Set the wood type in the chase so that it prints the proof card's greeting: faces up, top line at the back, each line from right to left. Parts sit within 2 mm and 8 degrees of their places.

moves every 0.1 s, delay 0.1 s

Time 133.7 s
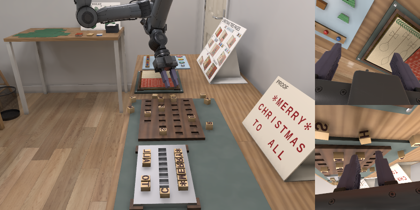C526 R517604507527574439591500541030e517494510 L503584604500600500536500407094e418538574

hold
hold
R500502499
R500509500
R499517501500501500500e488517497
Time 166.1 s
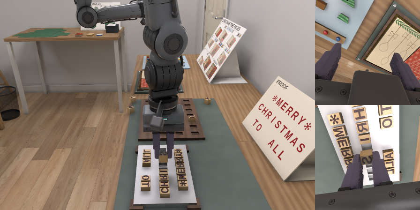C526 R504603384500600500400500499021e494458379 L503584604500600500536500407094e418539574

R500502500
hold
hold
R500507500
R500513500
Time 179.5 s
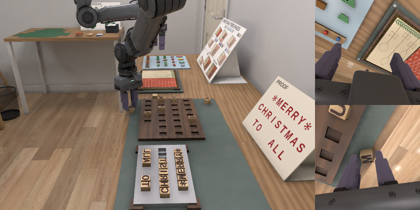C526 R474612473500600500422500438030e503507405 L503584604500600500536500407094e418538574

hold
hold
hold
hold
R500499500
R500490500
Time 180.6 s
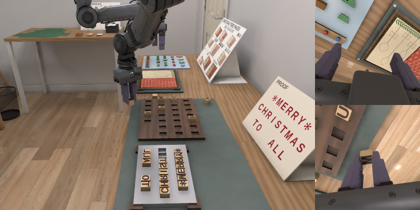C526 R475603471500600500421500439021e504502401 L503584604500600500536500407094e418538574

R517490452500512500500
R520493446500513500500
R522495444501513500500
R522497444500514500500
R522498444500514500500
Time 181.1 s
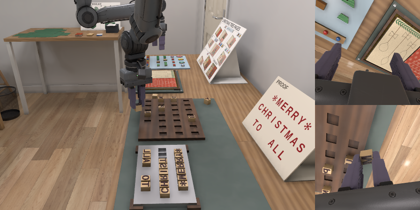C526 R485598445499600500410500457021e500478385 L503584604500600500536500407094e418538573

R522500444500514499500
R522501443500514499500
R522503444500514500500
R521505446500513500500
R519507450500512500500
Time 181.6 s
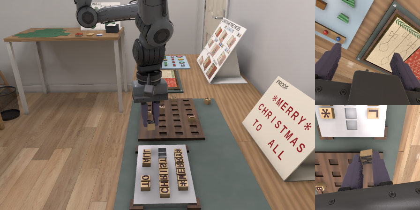C526 R496598414500600500401500483021e495460379 L503584604500600500536500407094e418538574

R514508460500509500500
R511509472500507500500
R506510485
R502510494499501500500
R500506499
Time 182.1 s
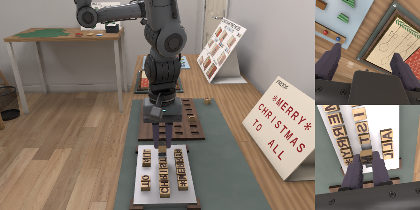C526 R504602395500600501400500499021e495459379 L503584604500600500536500407094e418538574

R500502500
hold
hold
R500507500
R500513500
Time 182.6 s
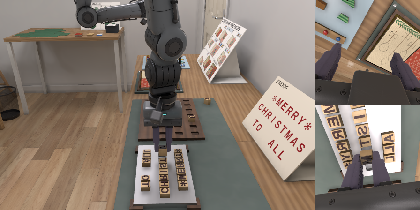C526 R504604394500600500400500499021e495461379 L503584604500600500536500407094e418538574

R500513501
R500510500500501500500
R500508500
R500507500
hold
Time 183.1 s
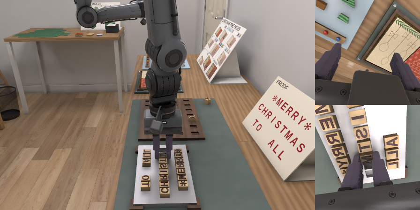C526 R504611395500600500400500500021e496466381 L503584604500600500536500407094e418538574

hold
hold
R500500500500500500510
R500500500500500500509
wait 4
R500496500
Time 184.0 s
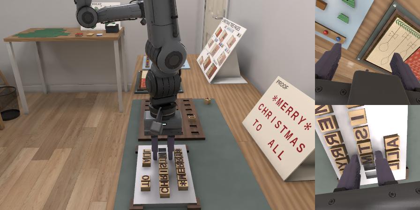C526 R504611395500600500400500500030e496467381 L503584604500600500536500407094e418538574

R500487501
R503482506500502500500
R509483516500505500500
R515486531500508500500
R522488543500512500500
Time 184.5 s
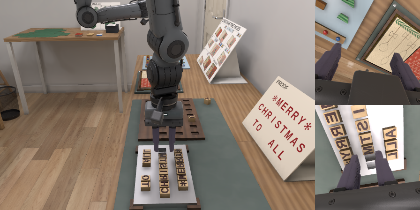C526 R505605398500600500400500503030e496462380 L503584604500600500536500407094e418538574

R525491551501515500500
R527493554500515500500
R527495555500515500500
R528497555500516500500e520525515
R528498554500516500500
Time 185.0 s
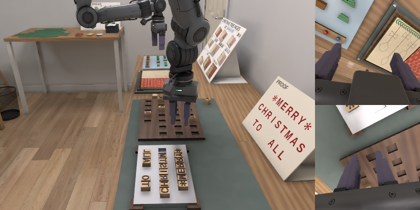C526 R519600425500600500404500530030e501469383 L503584604500600500536500407094e418538574

R529499555500516500500
R526500555500516501500
R527501554500516500500
R527502554500516500500
R527504554500516500500
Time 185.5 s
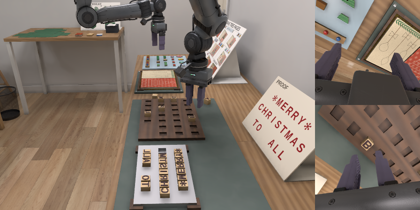C526 R535599455500600500418500557030e514486397 L503584604500600500536500407094e418539574

R527505554500515500500
R526507553500515500500e521523548
R523509546500513500500e518518546
R518511536500510500500
R511512523500507500500
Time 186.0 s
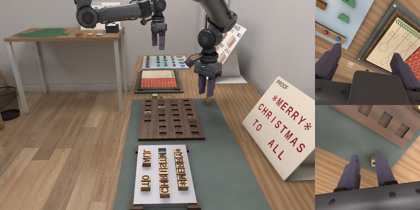C526 R549603483500600500437500578030e525499421 L503584604500600500536500407094e418539574

R505512511
R502510503500501499500
hold
hold
hold
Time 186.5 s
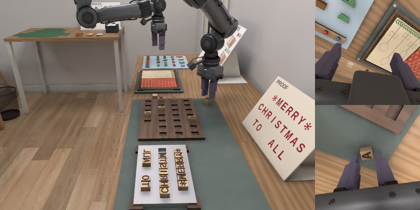C526 R552608490500600500443500582030e526503429 L503584604500600500536500407094e418539574

hold
hold
R500506500
R501511500
R500511500
R500507500500500500482
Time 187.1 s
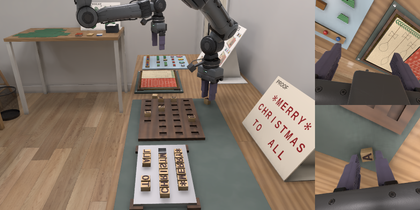C526 R553610490500600500443500582030e526504430 L503584604500600500536500407094e418539574

R500504501
R500501501
hold
hold
hold
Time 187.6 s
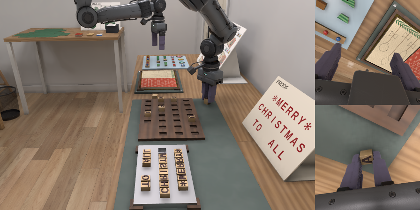C526 R553612490500600500443500582021e526505431 L503584604500600500536500407094e418539574

R500498500
R500489500
R500479499
R498476495500499501500
R495479489500497501500
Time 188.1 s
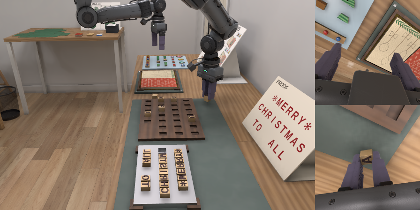C526 R552608490501600500443500582021e526503429 L503584604500600500536500407094e418539574

R487484477500492500500
R480488463499488500500
R474491452500486500500
R472493447500484500500
R471495445500483501500e479470455
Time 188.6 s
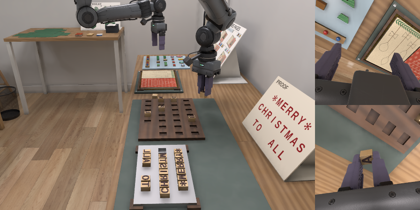C526 R544599474500600500430500571021e522495412 L503584604500600500536500407094e418539573

R471497445500483501500e478468459
R470498445500483500500e475468462
R470499445500483500500
R470500445500483500500
R471501445500483500500
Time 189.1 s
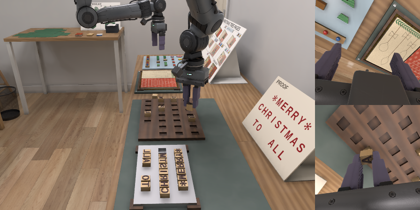C526 R528597444500600500411500545021e508478390 L503584604500600500536500407094e418539573

R471502445501483500500
R471503445501483500500
R472505446500484500500
R474507450500485500500
R479508461500488500500
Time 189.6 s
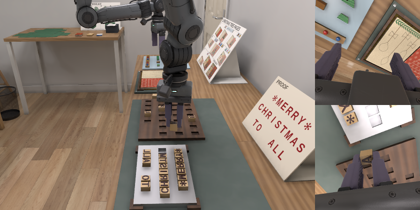C526 R511599414500600500401500514021e497462380 L503584604500600500536500407094e418539573

R485509472500491500500
R491510484500495500500
R496509492499498500500
R498506498
R500502500
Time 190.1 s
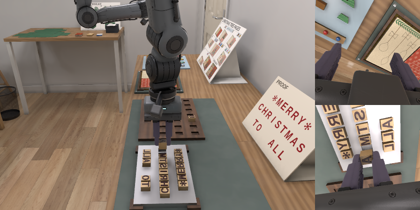C526 R504604400500600500400500500021e495461380 L503584604500600500536500407094e418539574

hold
hold
hold
R500507500
R500513501
R499513501
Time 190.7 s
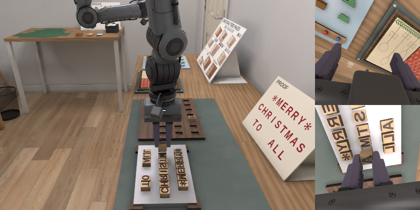C526 R504605400500600499400500500021e496463380 L503584604500600500536500407094e418539574

R500510500
R500508499
R500507500
R500504500
hold
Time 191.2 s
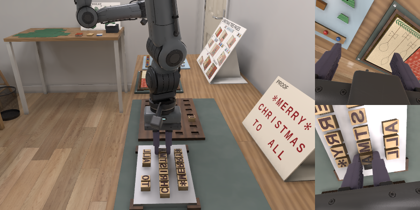C526 R504611400500600500400500500021e497468381 L503584604500600500536500407094e418539574

hold
hold
R500500500501500500510
R500500500501500500509
hold
hold
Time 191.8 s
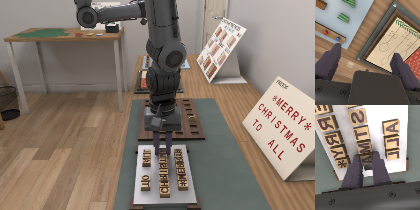C526 R504611400500600500400500500021e497468381 L503584604500600500536500407094e418539574

hold
hold
R500499500
R500491501500499500500
R500483503500497500500
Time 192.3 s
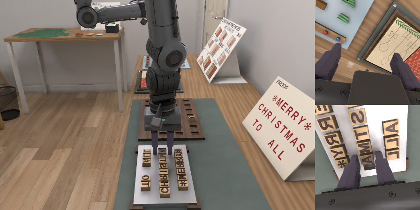C526 R504611400500600500400500500030e497468381 L503584604500600500536500407094e418539574

R499481514502489500500
R498483528506478501500
R497487544509466503500
R497489555510458504500
R497491561510454506500
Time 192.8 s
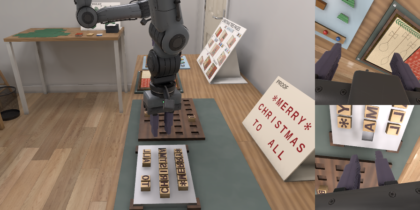C526 R503602415495599509409499460030e496462380 L503584604500600500536500407094e418539574

R497493561509453508500
R497495562507452509500e525536521
R496497562506452510500
R497498562504453512500
R496498560501453513500
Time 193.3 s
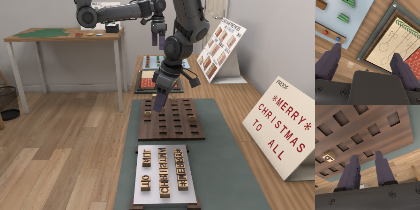C526 R501598449469595508475500403030e507478389 L503584604500600500536500407094e418538574

R497499558498455511500e546547577
R497500556497457510500e546534591
R497501552496460510500e542519600
R498502548494463508500e529512602
R497503545494465506500e516506604
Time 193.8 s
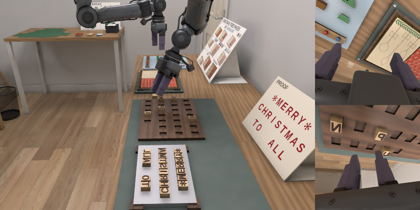C526 R500598479457586473554501416030e530499431 L503584604500600500536500407094e418538574

R496504543493466506500e505496606
R498504541493468505500e492491606
R498505540493469504500e476490600
R497508537493471502500e461494589
R497511533495475501500e454500572
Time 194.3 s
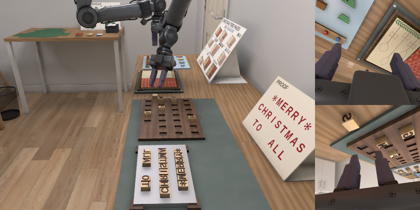C526 R499601502477577441593500463030e530497488 L503584604500600500536500407094e418539574

R499512522497484501500e462504543
R500511509499493500500
R500506502
hold
R500501501500500500500
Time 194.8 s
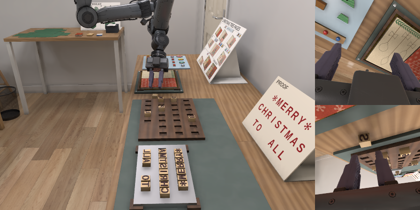C526 R498605510489574434599500483030e514499509 L503584604500600500536500407094e418538574

hold
hold
hold
R500500499501500500500
R500503499507500499500
R500506501512500498500
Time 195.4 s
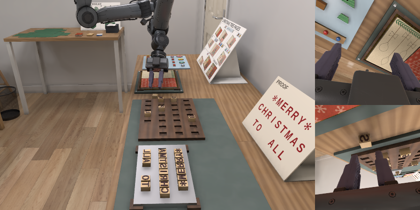C526 R498606510489575434599500483030e515499509 L503584604500600500536500407094e418538574

R501509501509500498500
R500512501
R498515500
R499514500
R501511500
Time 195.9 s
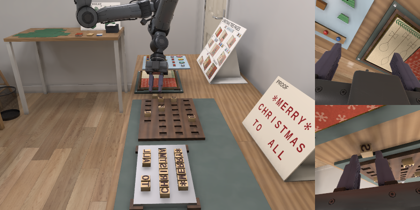C526 R498611510491582443599500483030e519499504 L503584604500600500536500407094e418538574

R500509500500500500482
hold
hold
R501500500
hold
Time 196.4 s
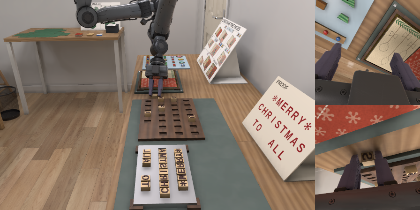C526 R498615510491582443599500483022e516502505 L503584604500600500536500407094e418538574

hold
R500498500
R500488500
R500478500
R502474498501502500500
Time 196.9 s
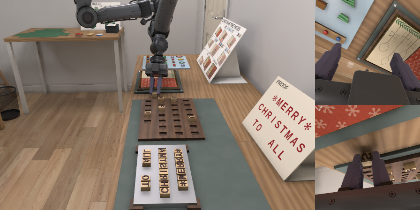C526 R498612510491582444599500483021e518500504 L503584604500600500536500407094e418538574

R505476494504505499500
R513481483510513497500e543473457
R521486473517522495500
R525490466521528492500
R525493465522530489500
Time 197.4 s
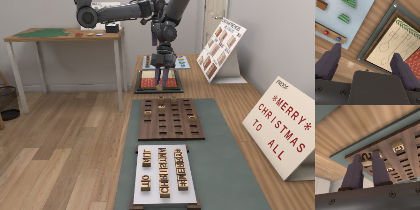C526 R505601501485592464591498460021e537488485 L504584604500600500536500407094e418539573

R526495464522532486500
R530496461522534482500
R531498459520535478500
R530499460516535475500
R529500461512533475500e457506425
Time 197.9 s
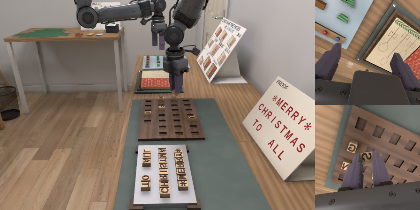C526 R521598481510599505549500413021e539479428 L503584603500600500536500407094e418539573

R527501464508529476500e456514443
R524503466504526478500e466516466
R524503468502526478500
R525504466500527477500
R526506464497529475500
